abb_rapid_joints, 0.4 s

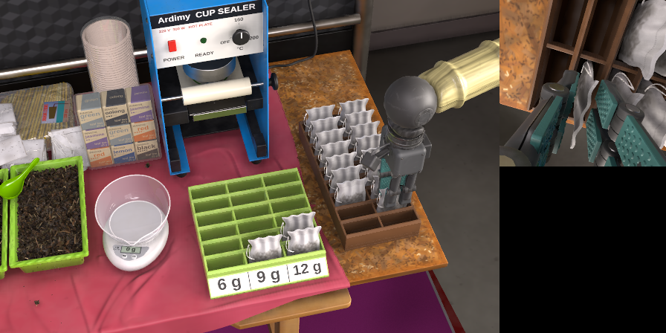R joints 129 75 52 134 97 84 12, 506 -358 78, 0 0 -100, 68 -73 0, 20. Torso joints 422. Base. Camera 235 639 1274, 34 -58 -74, -87 -48 -2
MoveAbsJ [129.0,75.0,52.2,133.9,96.6,84.4,12.1], vmax, fine, tool0;
g_MoveTo 20.3;
Set_torso [421.6];
Set_base [0.0,0.0,0.0];

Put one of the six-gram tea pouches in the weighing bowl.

MoveAbsJ [128.7,75.2,51.9,133.9,96.1,84.1,12.0], vmax, fine, tool0;
Set_base [0.0,0.1,0.0];
